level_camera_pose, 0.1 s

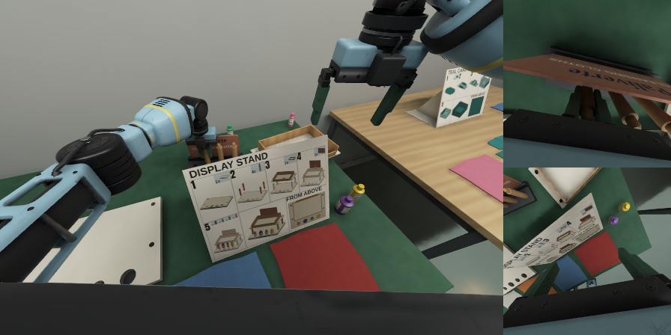R 185 177 292, 0 100 0, 100 0 -2, 110. L -190 485 512, 0 100 0, 100 0 9, 21. Base. Camera 1371, 0 74 67, 100 0 0
R546544323500600500600500498110 L453621378500600500600500509021 B500500500

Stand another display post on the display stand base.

L453619378500600500600500509000
